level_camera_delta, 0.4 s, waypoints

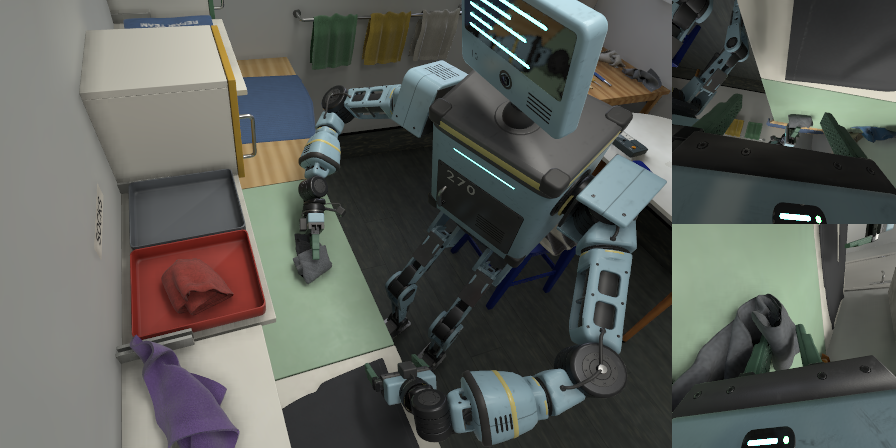R 31 969 716, 9 51 -85, 9 -86 -51, 33. L 227 933 381, -17 67 73, -98 0 -22, 110. Base. Camera 1012, 7 75 66, 100 -10 0

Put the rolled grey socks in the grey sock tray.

R497484525513500505511 B500500500
